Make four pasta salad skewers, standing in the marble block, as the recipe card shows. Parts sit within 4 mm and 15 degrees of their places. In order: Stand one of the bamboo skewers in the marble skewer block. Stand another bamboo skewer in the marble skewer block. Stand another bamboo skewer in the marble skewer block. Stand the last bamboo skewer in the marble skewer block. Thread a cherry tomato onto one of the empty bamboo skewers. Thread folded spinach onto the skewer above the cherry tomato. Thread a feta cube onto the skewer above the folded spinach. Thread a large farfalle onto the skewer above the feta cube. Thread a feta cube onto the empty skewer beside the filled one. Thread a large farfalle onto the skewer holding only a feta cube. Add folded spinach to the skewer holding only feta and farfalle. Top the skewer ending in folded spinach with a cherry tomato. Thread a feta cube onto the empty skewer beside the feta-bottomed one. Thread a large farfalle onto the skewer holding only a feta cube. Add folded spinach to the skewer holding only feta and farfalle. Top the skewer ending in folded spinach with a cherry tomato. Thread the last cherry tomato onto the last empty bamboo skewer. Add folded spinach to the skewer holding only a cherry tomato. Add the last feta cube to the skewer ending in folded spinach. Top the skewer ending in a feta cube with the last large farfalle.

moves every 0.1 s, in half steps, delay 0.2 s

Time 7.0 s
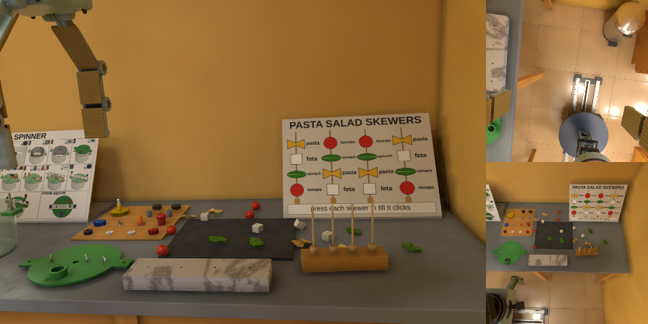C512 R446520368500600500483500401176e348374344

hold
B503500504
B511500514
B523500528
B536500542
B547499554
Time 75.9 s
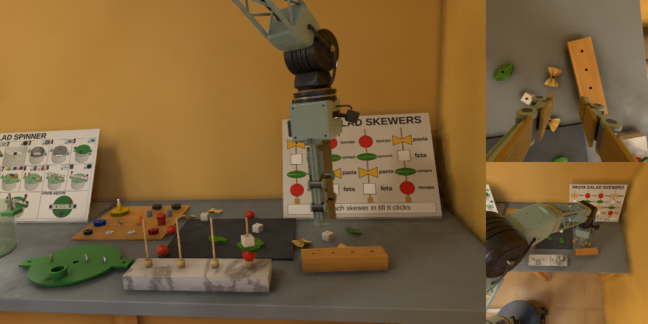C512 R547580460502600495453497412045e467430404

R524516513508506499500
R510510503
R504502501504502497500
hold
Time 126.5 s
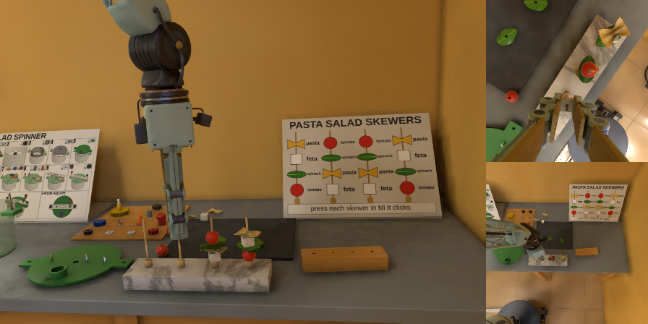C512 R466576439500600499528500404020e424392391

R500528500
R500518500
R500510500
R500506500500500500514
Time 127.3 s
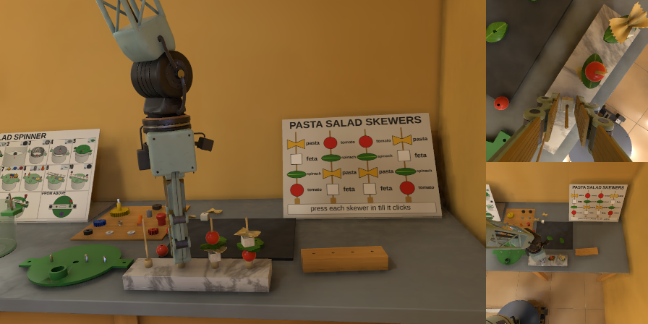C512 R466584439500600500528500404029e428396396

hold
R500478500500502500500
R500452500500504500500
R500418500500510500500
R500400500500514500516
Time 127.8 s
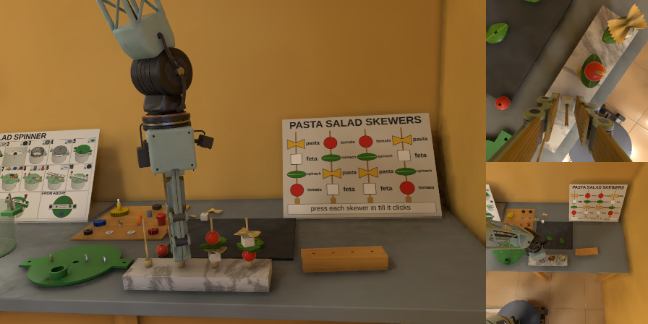C512 R466580439500600500526500404029e426394393

R501388506500518500500
R501392518498522502500
R506430558498522502500
R511472593498522502500
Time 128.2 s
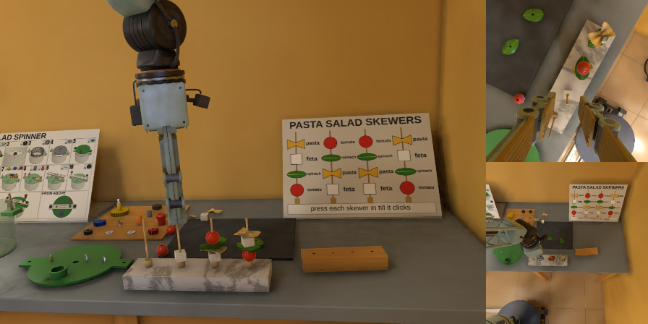C512 R466560440501600501516501401045e417386384

R512512613498522502500
R512532615498522502500
R512540613502522500500
R514544615504522499500
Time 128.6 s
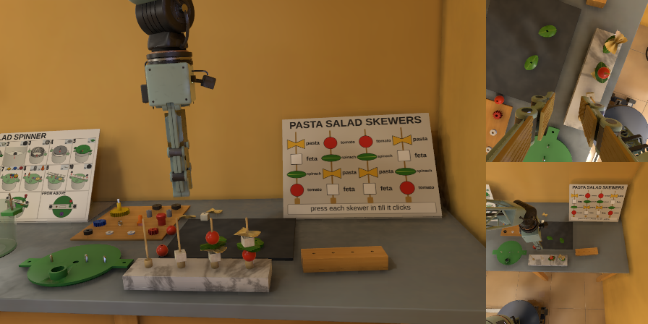C512 R468555458500600499500499400045e416387389

R512540613504524499500
R512542615504524499500
R512542615504522497500
R512542613506522497500
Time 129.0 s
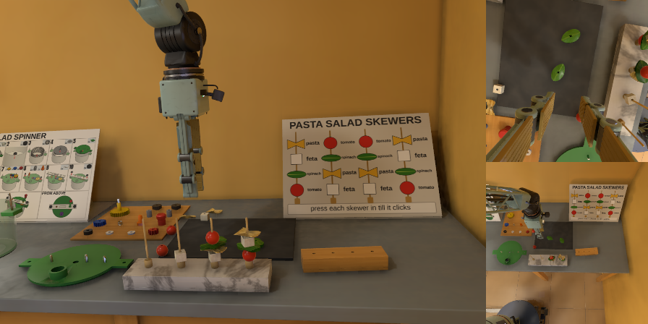C512 R471564484499600498481498402045e422403411

R512542613506522497500
R514542613506522497500
R512542615506522499500
R512542615506522499500
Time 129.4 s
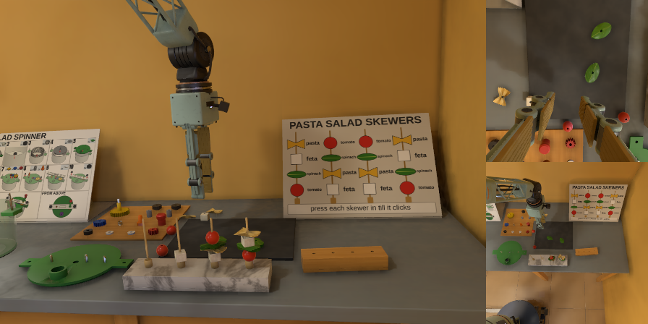C512 R474572507500600498466498406045e426418427

R512542611506522497500
R511540604506520497500
R510534587506516497500
R508528570506510497500
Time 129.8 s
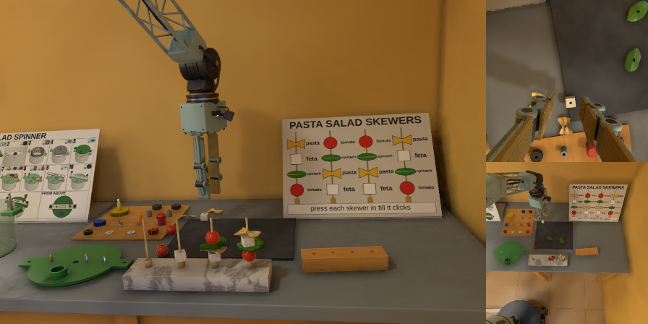C512 R476580530499600498452498412045e428436442

R505518550506506497500
R505514532
R502508516504502499500
hold
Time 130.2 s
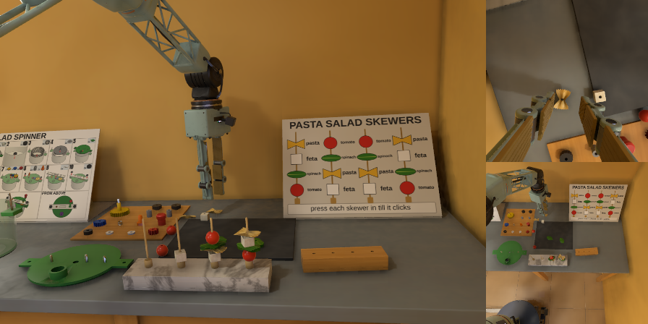C512 R478584541500600498447499415045e429446448

hold
hold
R502524500
R502546500
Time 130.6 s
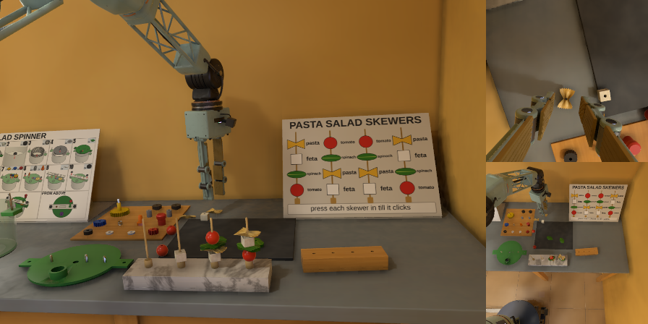C512 R478584542500600500447500415045e429446448

R500558500
R498550500
R500532500
R500520500
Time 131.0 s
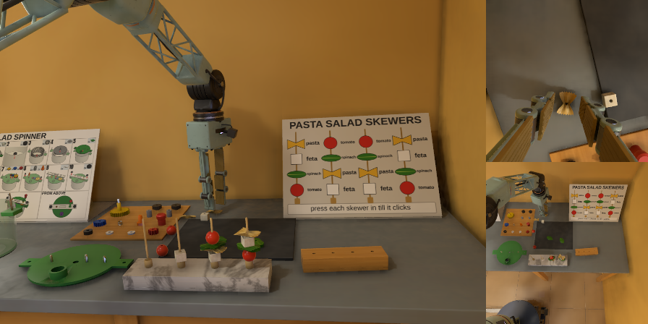C512 R478593541500600499447499415045e430450450

R500508500
hold
hold
R500500500500500500460
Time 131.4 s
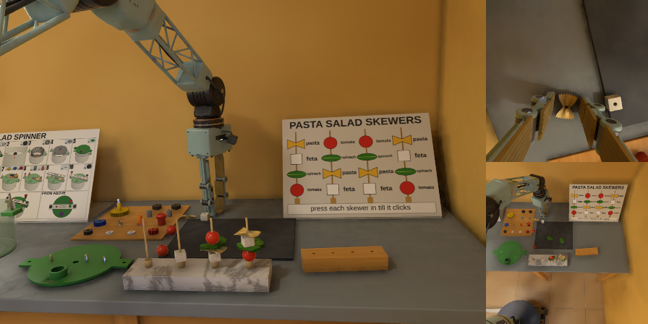C512 R478597542500600500447500415045e431452451

R500500500500500500460
R500500500500500500460
R500500500500500500469
hold
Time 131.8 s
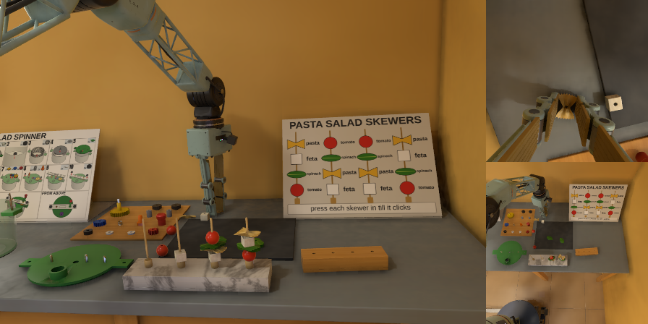C512 R478597542500600500447500415030e431452451

hold
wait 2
R499478496
R500458486
R495442454
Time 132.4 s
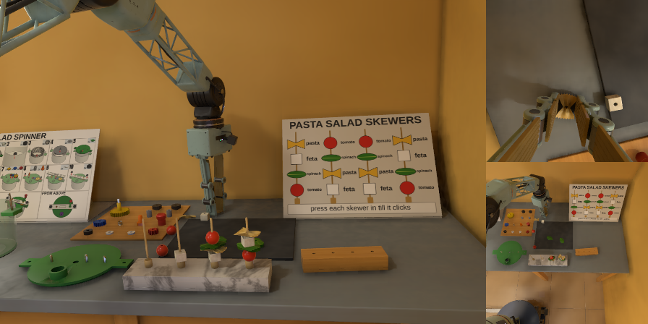C512 R478597542500600500447500415030e431452451

R493444424500502500500
R490450400
R488454391
R488464389
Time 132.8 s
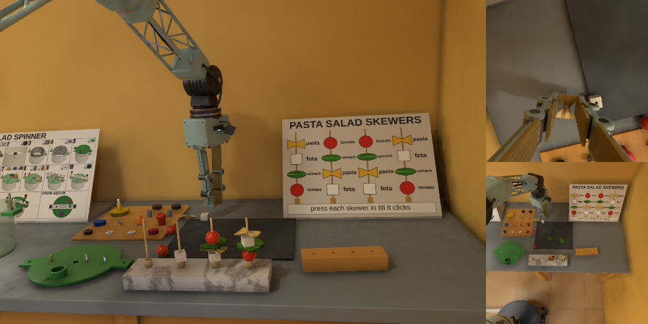C512 R477586531501600502446502416030e428434440

R488462387
R488462389494502503500
R488462389
R488464389
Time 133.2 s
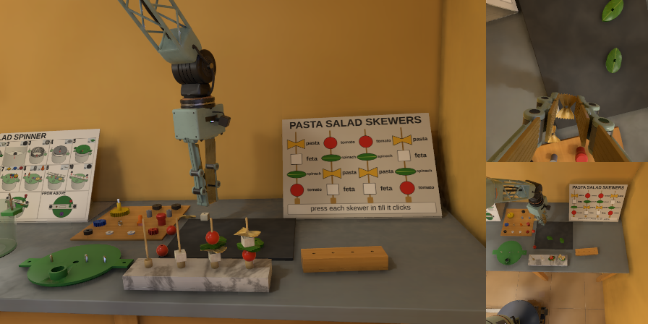C512 R474578507501600502446503416030e426416425

R488464389
R488464387
R490462388494502503500
R488464389
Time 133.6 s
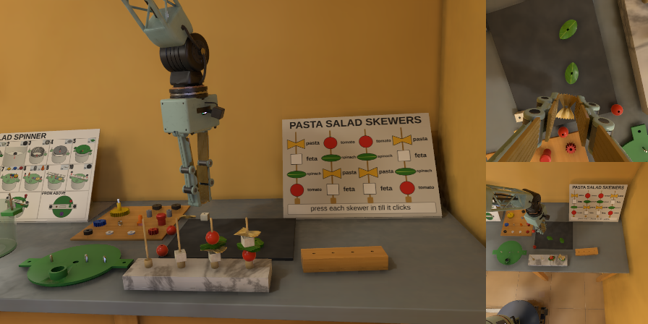C512 R472570484501600502445503416030e423402409

R488464389
R488468389
R491474392
R493482406
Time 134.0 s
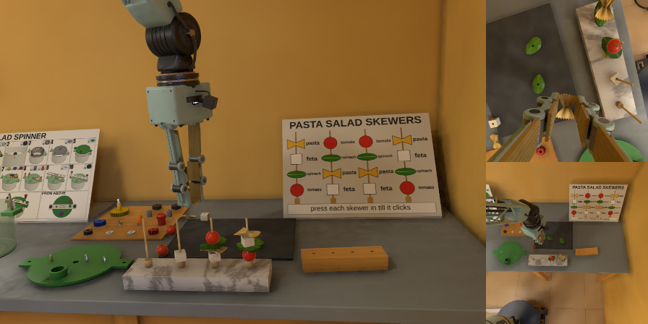C512 R469563461501600502445502417030e419391393

R493488422
R494494444494502501500
R497500462
R499502478
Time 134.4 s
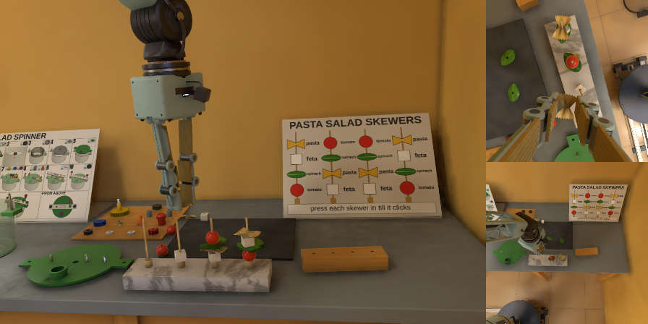C512 R468559443500600502444502417030e416385382

R500500488
R499500494
R500500498
hold
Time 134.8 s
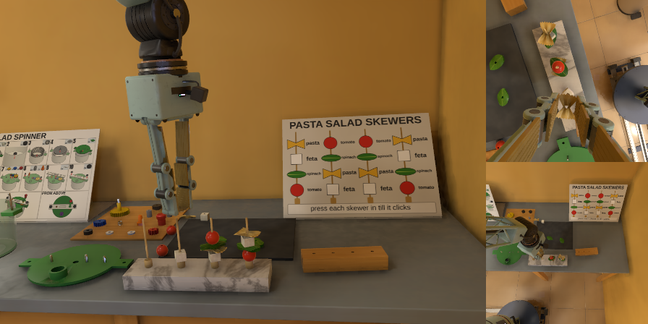C512 R467559438500600500444500417030e416384381

hold
R500510500
R500520500
R500528500
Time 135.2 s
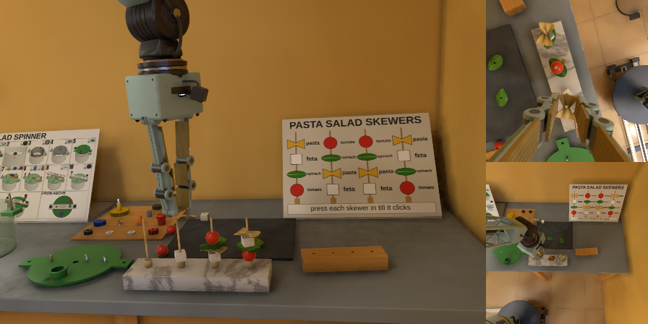C512 R467559438500600500444500417030e417385382

R500530500
R500544500
R500562500
R500564500
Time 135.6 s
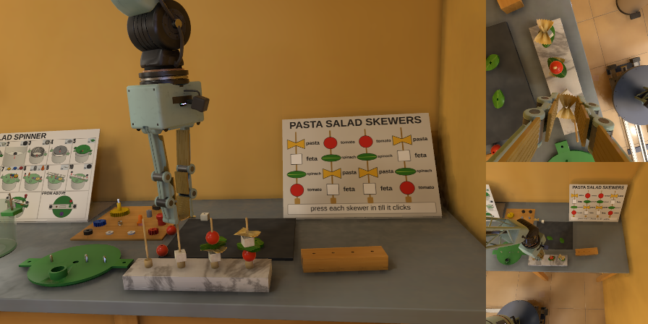C512 R467565438500600500444500417030e420388386

R500554500
R500536500
R500524500
R500512500
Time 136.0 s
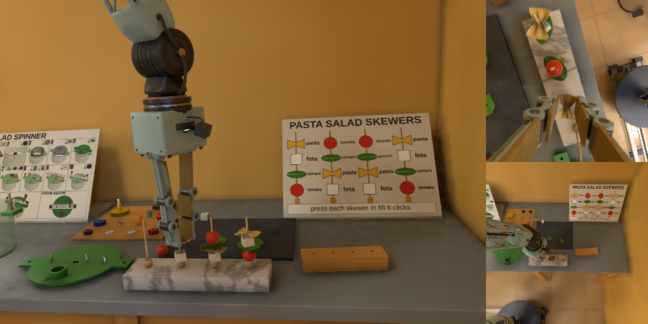C512 R467577438500600499444499417030e426393392

R500506500500500500515
R500504500500500500509
hold
hold
